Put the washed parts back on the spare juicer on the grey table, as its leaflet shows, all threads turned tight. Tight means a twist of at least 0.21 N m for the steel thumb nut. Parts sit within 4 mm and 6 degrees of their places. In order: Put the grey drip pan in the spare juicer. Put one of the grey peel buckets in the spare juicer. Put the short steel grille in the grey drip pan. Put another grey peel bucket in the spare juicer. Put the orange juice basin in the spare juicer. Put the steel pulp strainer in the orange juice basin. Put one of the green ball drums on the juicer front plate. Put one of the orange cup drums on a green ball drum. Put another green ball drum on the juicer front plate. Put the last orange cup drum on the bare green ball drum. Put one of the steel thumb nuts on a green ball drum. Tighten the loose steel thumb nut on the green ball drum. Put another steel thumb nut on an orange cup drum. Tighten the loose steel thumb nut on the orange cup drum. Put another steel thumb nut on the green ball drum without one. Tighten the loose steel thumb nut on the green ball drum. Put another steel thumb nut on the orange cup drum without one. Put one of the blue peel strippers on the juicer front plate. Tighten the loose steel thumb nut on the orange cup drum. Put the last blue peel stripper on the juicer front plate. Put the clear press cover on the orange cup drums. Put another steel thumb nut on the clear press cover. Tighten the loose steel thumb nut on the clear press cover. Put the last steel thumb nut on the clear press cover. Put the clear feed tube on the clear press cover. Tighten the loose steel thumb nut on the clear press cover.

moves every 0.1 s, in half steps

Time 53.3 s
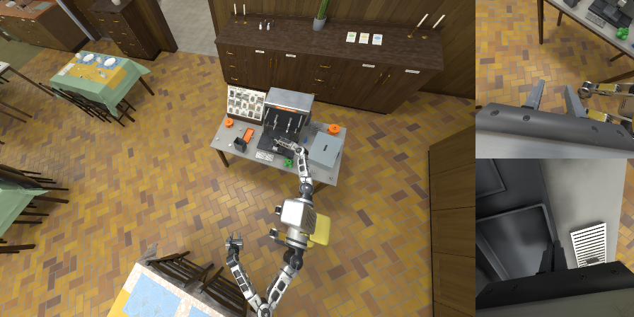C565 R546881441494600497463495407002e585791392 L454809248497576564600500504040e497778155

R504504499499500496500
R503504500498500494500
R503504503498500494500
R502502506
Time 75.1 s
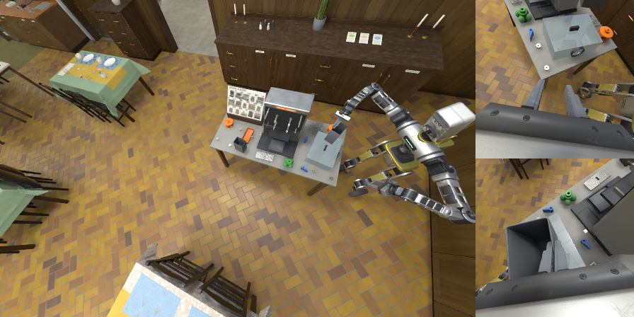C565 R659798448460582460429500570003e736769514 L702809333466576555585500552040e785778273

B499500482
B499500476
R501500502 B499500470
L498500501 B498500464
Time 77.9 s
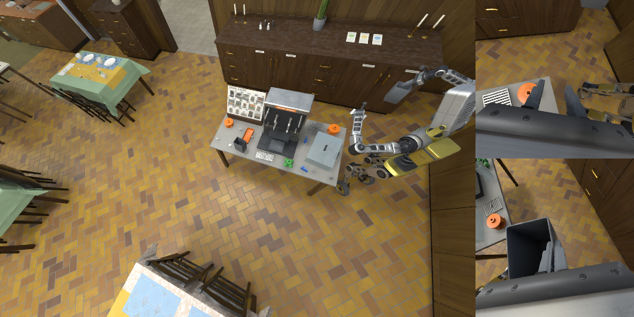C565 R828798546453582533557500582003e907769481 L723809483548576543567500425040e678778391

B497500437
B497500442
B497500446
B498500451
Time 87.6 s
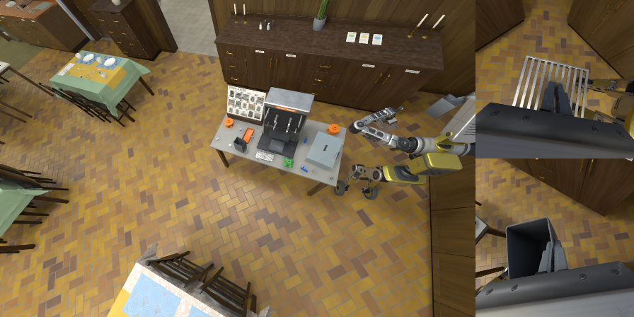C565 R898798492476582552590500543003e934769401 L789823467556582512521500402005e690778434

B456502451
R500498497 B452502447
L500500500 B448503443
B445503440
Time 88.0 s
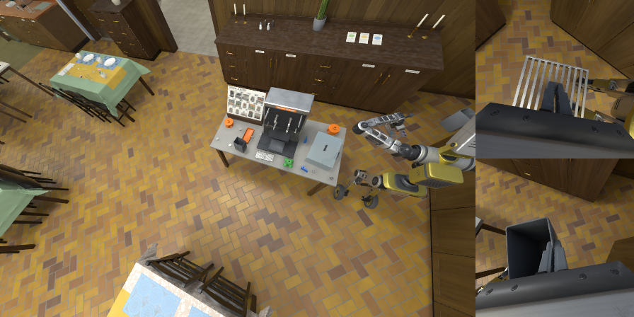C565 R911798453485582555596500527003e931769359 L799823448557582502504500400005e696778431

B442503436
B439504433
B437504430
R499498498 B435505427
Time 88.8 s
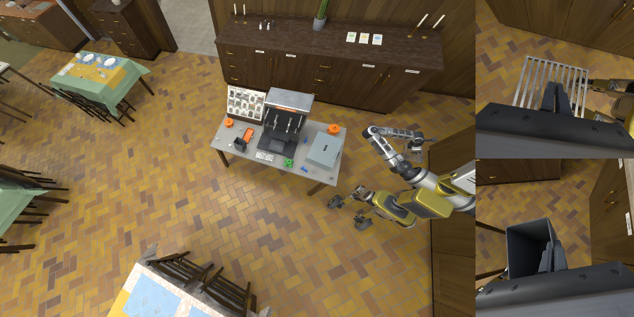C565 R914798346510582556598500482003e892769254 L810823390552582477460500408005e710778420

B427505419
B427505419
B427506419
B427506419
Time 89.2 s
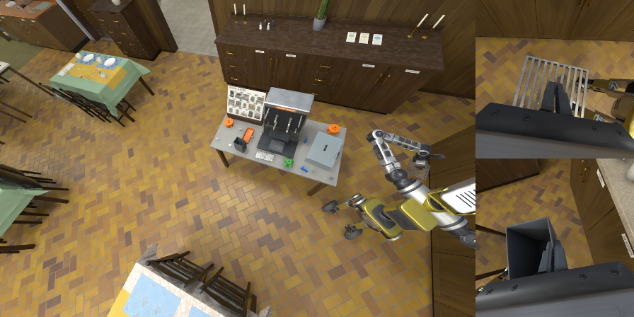C565 R894798289524582552591500458003e850769206 L805823357545582465439500421005e716778412

B427506419
B428505420
B429505422
B430505423
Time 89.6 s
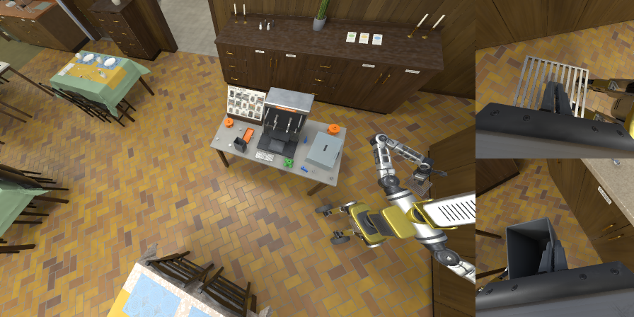C565 R862798240536582545578500437003e799769170 L792823327535582455421500438005e719778402

R498498501 B431505424
B433504426
B436504429
B439504432
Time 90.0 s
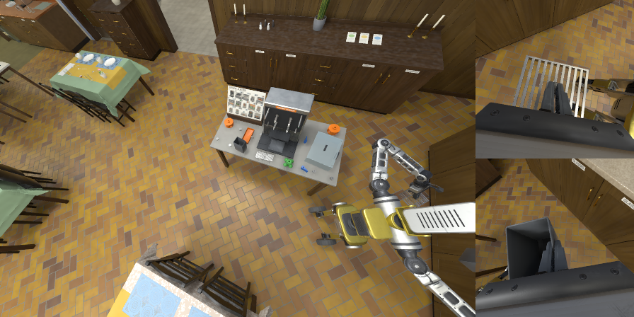C565 R822798203545582535562500422003e744769148 L774823304524582448409500458005e719778393

B441504435
B444503438
B447502442
R501500502 B451502446
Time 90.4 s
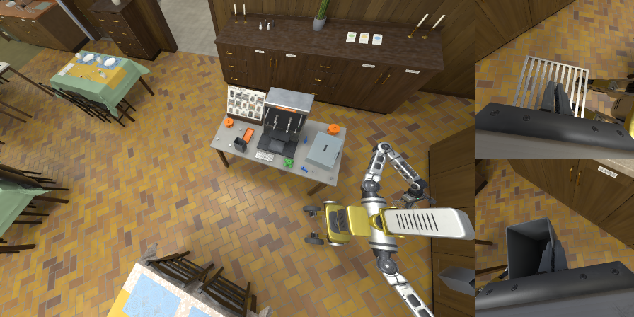C565 R784798179551582526546500411003e696769140 L755823288514582445403500475005e718778385

B454502450
B458502454
B462502458
L501500502 B467501462
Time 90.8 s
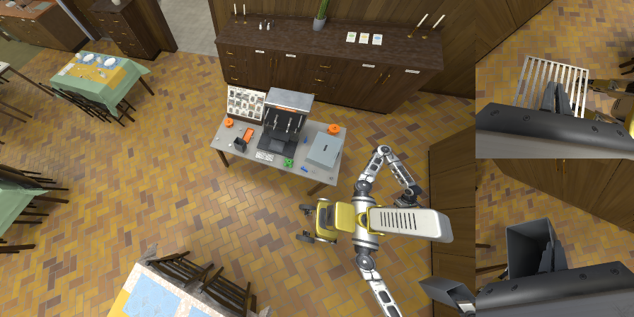C565 R753798167554582519534500406003e659769141 L740823278507582443401500489005e716778379

B471501467
R503500500 B475500473
L500498503 B480500478
R501498502 B484500483
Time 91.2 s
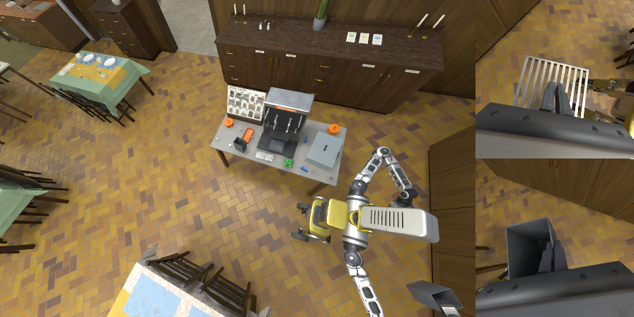C565 R735798162555582515526500403003e637769143 L730823274502582443400500497005e715778376

R503500503 B489500488
B494500493
B497500499
R502500499 B494500506
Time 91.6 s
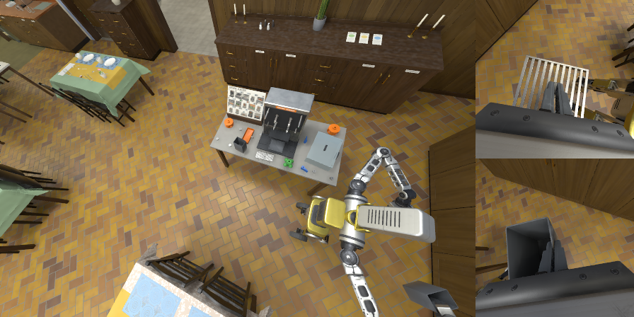C565 R731798162555582514525500403003e631769144 L728823274501582443400500498005e714778376

B488500514
B480500522
B472499530
R500498503 B465499537
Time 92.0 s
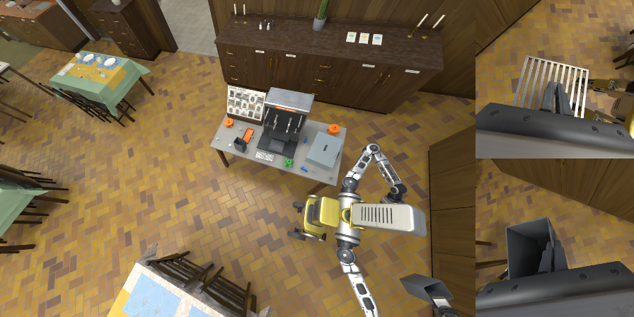C565 R730798173554582518532500405003e632769147 L718823284505582443400500491005e699778383

L497498503 B458499544
B453498551
L498498501500498500500 B448497557
B443497562
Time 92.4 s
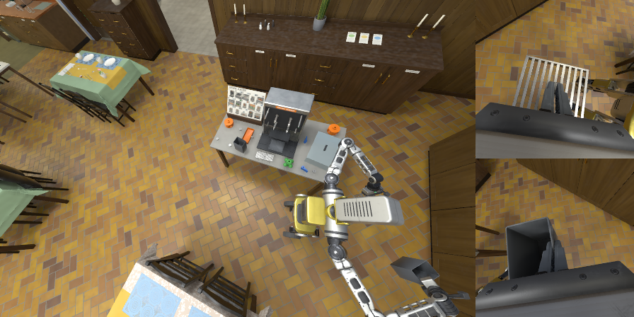C565 R725798196550582527547500412003e632769154 L695823304515582445404500474005e662778398

B439496566
L497498503 B435496570
R498498501 B433495573
B431495575
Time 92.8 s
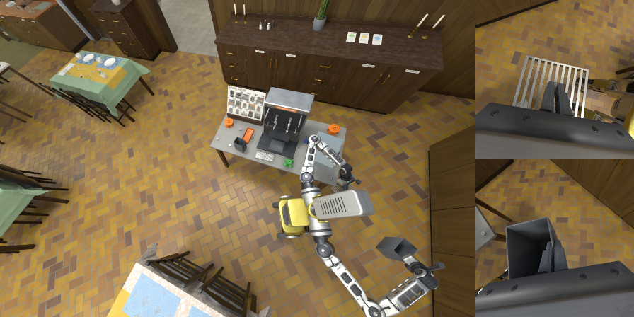C565 R711798225543582537565500424003e629769164 L658823324527582449412500453005e607779408

B430495576
B430495577
L500500500 B431495576
B432495574
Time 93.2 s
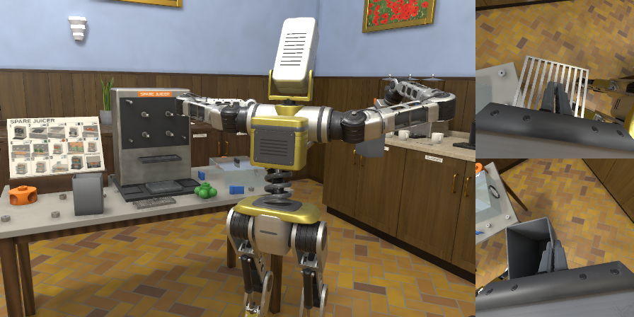C512 R654548661487582555597500523003e671520560 L542573659557582500501500400005e443529652

B434496572
B437496569
B440496565
B445497560
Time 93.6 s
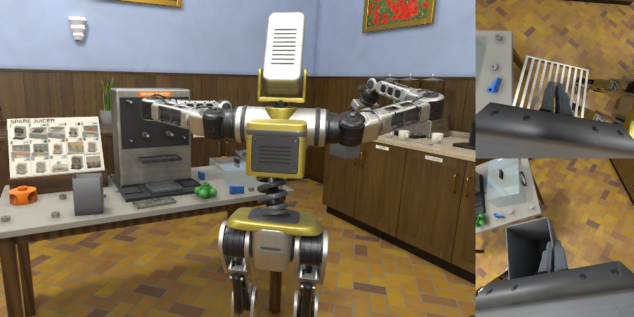C512 R624548655476582552591500542003e662520561 L515573630556582512521500402005e419529602

B450498555
R502500500 L502500502 B455498549
B461498542
B468499534
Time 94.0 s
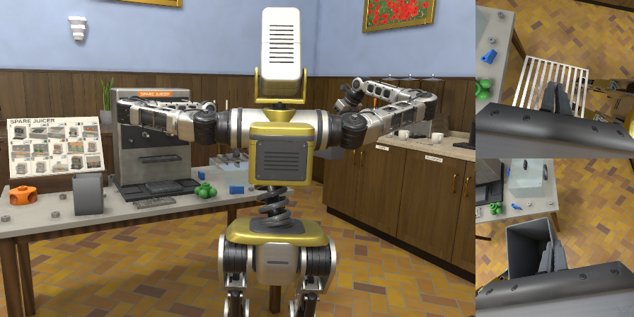C512 R605548648469582548584500555003e655520559 L500573608554582520535500406005e409529564

B475500527
R502500502 L502500502 B483500520
R502500500 B490500512
R504500501 L502500502500502500500 B498500506
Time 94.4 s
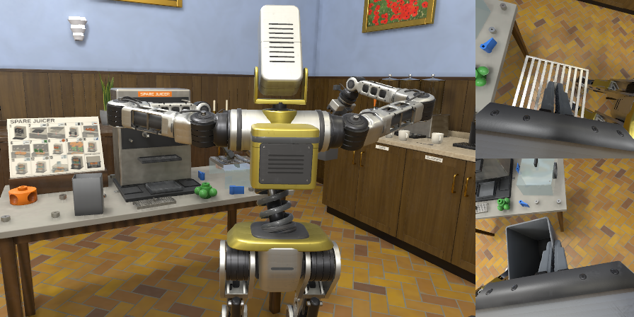C512 R598548645466582546581500559003e652520559 L496573599552582523540500408005e407529548

B508500509
B521500522
R497502504 B534501537
R495502505 L498500502 B545502550
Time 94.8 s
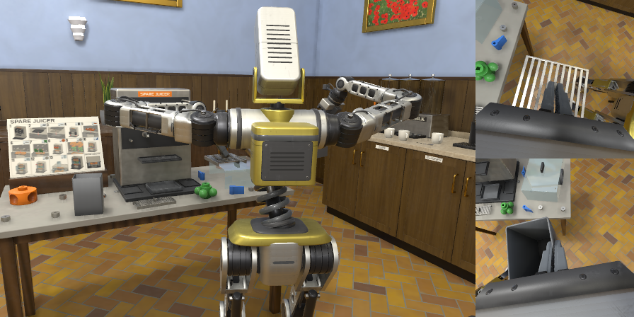C512 R587548661463582543575500566003e648520575 L488573607550582527547500412005e404529548

B553503559
B559504566
B561504569
B561504568
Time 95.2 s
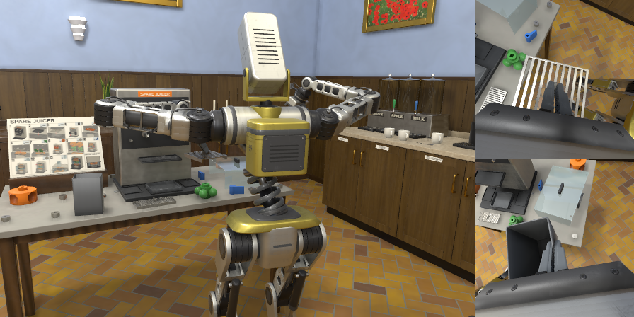C512 R551549695455582534560500580003e630520621 L466573622544582536564500423005e396529547

R498498498 B558504564
L498500498500498500500 B552503558
B543502549
L502498498 B533501537
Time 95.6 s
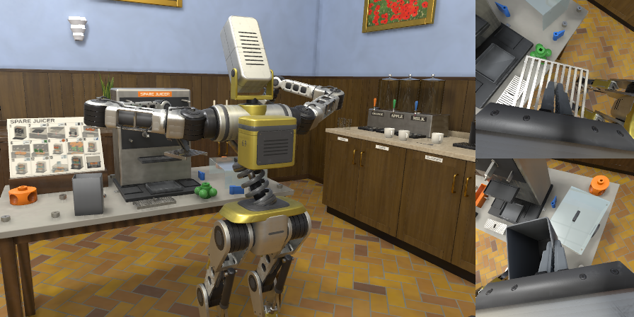C512 R518549717450582526546500589003e606520661 L446574631537582543576500435005e389529545

R505496497 B521501523
B508500510
R507496497
hold
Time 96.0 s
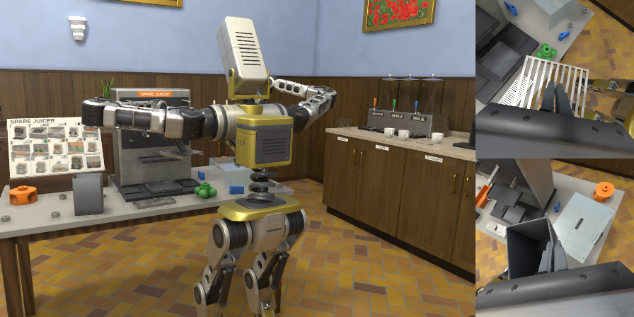C512 R513548720449582525544500590003e600520669 L443573632536582545578500438005e388529545

hold
L500500502500502500500
hold
L500498500
hold
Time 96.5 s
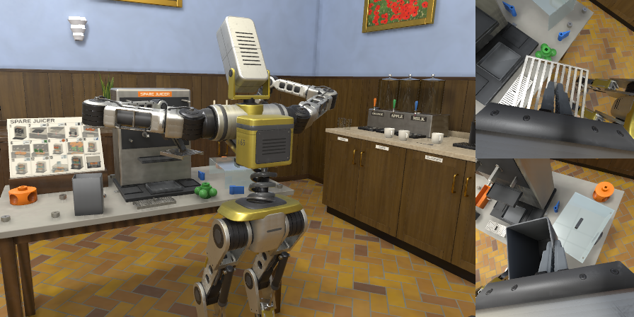C512 R513548720449582525544500590003e600520669 L443573632536582544577500437005e388529545

hold
hold
L492512513498490502500
L481528532496478501500
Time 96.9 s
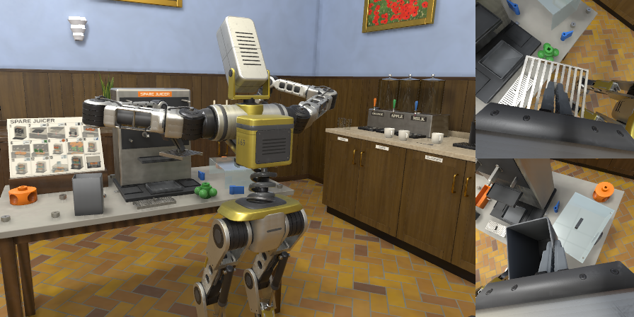C512 R513548720449582525544500590003e600520669 L441575635533583545581500441005e388529546

L470548552492464503500
L460562567491450505500
L456568576493444503500
L454568578495442503500e506506584
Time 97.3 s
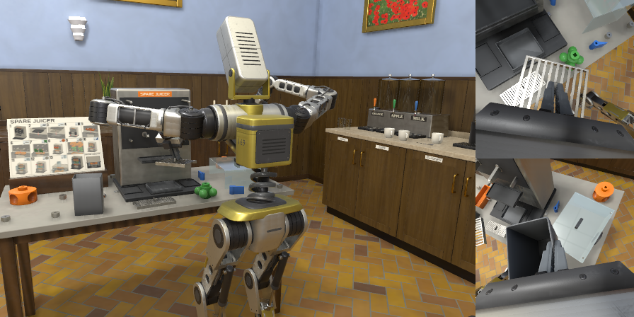C512 R513548720449582525544500590003e600520669 L433589650514586549597499475005e387530560

L452570578497442504500e513512589
L454570580502440502500e517524587
L454568578504440503500
L452566576506442503500
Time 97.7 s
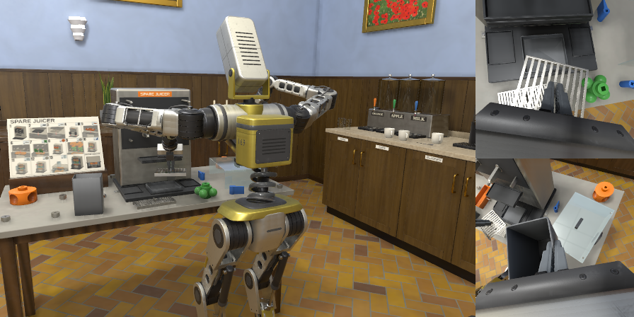C512 R512548720449582525544500590003e600520669 L422605667490586550598501519005e391534579

L455564574510448503500
L459558571510456503500
L465546561508470501500e532532555
L470534554504484501500
